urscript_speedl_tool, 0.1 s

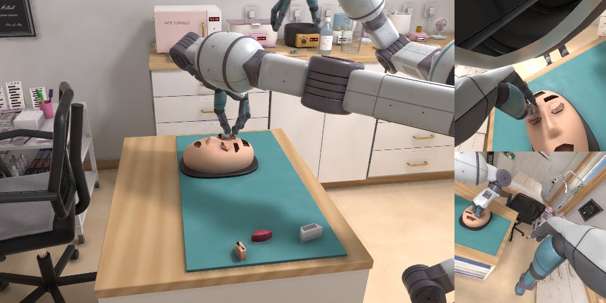R 237 213 1403, 0 100 0, -100 0 1, 119, tips 21 -14 152, 30 130 154, 6 130 155. L 14 457 1092, 2 99 -11, -99 0 -12, 2, tips 21 -46 153, 29 -67 155, 6 -69 155. Base. Camera 1371, 0 44 90, 100 0 0

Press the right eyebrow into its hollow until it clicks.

speedl(in_tool([0.000, 0.000, 0.000, 0.00, 0.00, 0.00]), a=5) # right
rq_move(0) # right
set_thumb([0.000, 0.000, 0.000]) # right
set_index([0.000, 0.000, 0.000]) # right
set_middle([0.000, 0.000, 0.000]) # right
speedl(in_tool([0.012, -0.002, -0.043, 0.00, 0.00, 0.00]), a=5) # left
rq_move(255) # left
set_thumb([0.002, -0.009, -0.001]) # left
set_index([0.000, 0.000, 0.000]) # left
set_middle([0.000, 0.009, 0.000]) # left
set_base([0.000, 0.000, 0.00])
